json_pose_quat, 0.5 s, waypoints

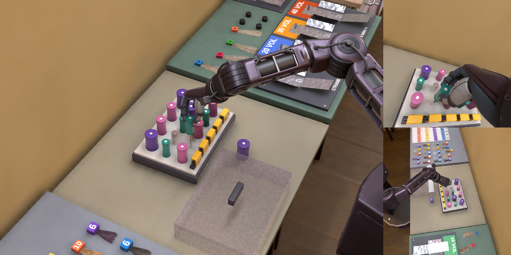R 603 20 146, 2 25 -97, 100 -8 0, 15, tips 13 25 104, 21 51 106, 5 53 105, -8 35 47, -18 35 43. Base. Camera -85 672 1049, 52 -49 -70, -69 -72 -1
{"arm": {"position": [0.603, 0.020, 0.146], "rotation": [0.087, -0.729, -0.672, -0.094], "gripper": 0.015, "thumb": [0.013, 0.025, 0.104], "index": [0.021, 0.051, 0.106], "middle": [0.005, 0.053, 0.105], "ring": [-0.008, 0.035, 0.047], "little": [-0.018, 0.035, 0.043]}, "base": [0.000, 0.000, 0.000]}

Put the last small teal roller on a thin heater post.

{"arm": {"position": [0.602, 0.021, 0.126], "rotation": [0.084, -0.731, -0.669, -0.099], "gripper": 0.001, "thumb": [0.015, 0.039, 0.100], "index": [0.019, 0.043, 0.103], "middle": [0.005, 0.047, 0.103], "ring": [-0.008, 0.033, 0.048]}}
